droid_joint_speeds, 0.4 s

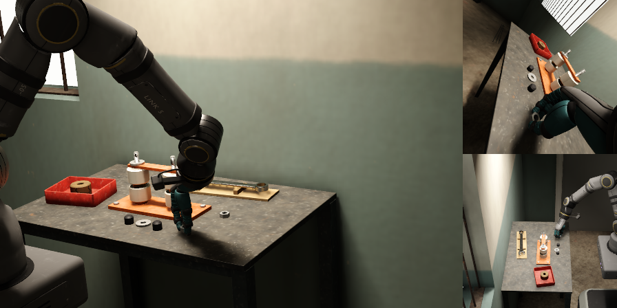R joints 59 28 24 117 40 43 -118, 407 -129 820, 0 0 -100, 65 76 0, 11, tips 12 27 104, 20 52 105, 5 50 105. Torso joints 492. Base. Camera -609 -860 1319, 82 50 -28, 51 -86 -6

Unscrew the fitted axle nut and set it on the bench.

[0.01, 0.02, 0.00, 0.01, 0.01, -0.05, -0.04, 1.00, -0.002, -0.003, 0.001, 0.002, 0.004, 0.002, 0.000, 0.000, 0.000, 0.000, 0.000, 0.000, 0.000]
